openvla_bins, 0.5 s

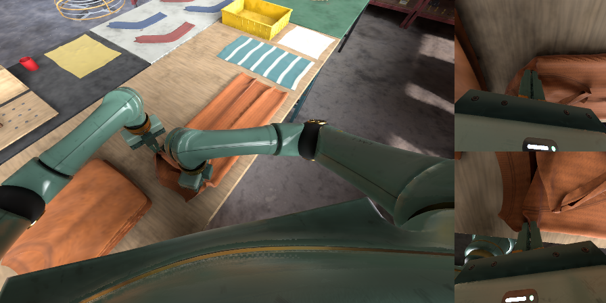R -86 93 547, -1 50 87, 27 -83 48, 4. L -252 -12 607, 0 49 87, 78 -55 31, 2. Base. Camera 1390, 0 -49 -87

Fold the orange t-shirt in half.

141 102 117 129 139 147 16 140 101 118 128 120 113 0 128 128 128
